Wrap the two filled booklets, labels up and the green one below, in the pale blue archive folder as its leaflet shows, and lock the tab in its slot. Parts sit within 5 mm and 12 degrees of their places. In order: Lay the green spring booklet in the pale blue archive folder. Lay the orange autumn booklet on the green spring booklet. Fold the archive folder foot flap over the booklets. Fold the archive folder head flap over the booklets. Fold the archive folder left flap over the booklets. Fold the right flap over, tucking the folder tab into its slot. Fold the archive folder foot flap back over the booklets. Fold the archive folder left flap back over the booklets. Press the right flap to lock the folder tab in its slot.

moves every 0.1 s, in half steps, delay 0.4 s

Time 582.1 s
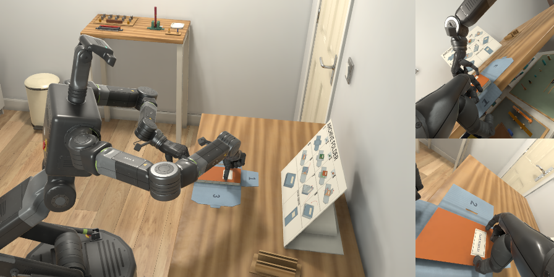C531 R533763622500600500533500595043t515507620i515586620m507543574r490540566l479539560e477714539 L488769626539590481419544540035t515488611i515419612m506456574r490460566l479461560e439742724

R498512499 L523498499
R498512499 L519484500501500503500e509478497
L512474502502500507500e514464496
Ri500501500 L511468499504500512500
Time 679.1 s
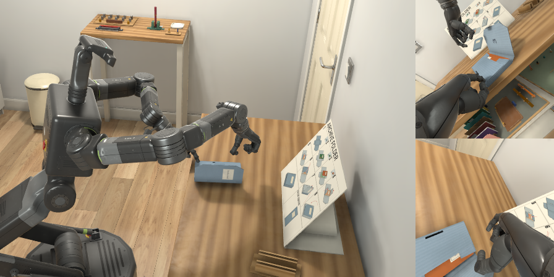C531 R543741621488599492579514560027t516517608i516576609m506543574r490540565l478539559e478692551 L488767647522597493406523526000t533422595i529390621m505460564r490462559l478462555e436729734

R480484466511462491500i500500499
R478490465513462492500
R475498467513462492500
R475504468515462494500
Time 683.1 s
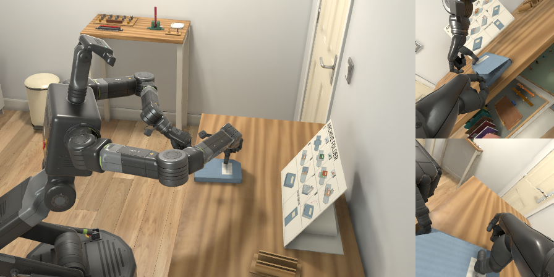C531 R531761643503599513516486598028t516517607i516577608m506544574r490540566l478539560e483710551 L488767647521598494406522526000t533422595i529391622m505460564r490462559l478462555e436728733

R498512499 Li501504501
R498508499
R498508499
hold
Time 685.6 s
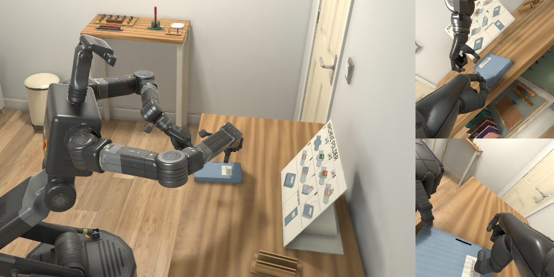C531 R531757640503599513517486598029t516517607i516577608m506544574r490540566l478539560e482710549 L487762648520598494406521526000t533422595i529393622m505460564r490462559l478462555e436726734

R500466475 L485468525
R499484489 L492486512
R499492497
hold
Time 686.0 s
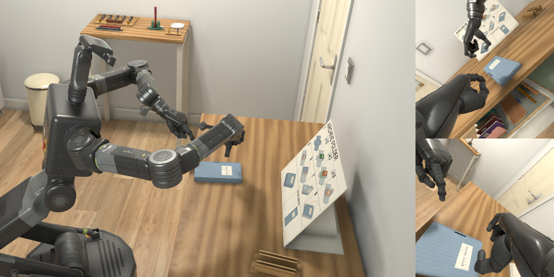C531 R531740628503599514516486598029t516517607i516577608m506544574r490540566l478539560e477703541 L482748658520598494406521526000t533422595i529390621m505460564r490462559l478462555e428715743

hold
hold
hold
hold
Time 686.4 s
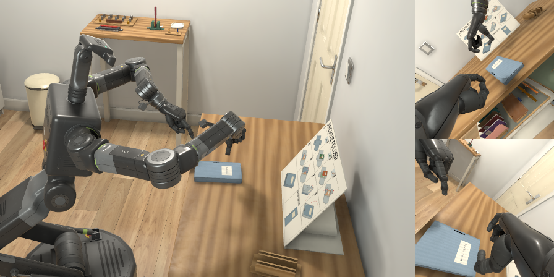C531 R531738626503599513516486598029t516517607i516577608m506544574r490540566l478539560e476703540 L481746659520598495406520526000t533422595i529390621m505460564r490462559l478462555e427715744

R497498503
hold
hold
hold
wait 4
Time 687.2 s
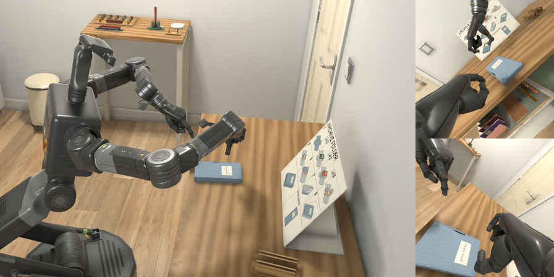C531 R531739627503599513516486598029t516517607i516577608m506544574r490540566l478539560e476703540 L481746659520598495406520526000t533422595i529390621m505460564r490462559l478462555e427714744

hold
hold
hold
hold
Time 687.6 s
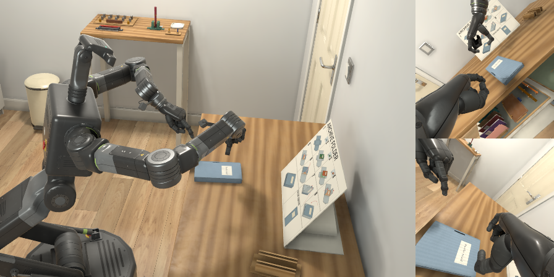C531 R531739627503599513516486598029t516517607i516577608m506544574r490540566l478539560e476703540 L481746659520598495406520526000t533422595i529390621m505460564r490462559l478462555e427714744

hold
hold
hold
hold
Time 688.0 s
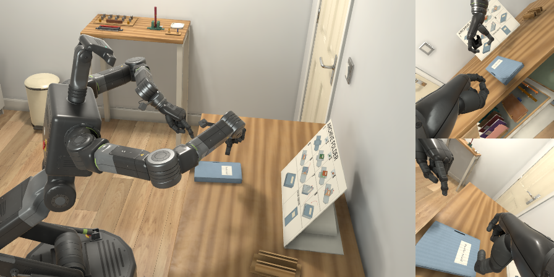C531 R531739627503599513516486598029t516517607i516577608m506544574r490540566l478539560e476703540 L481746659520598495406520526000t533422595i529390621m505460564r490462559l478462555e427714744

done
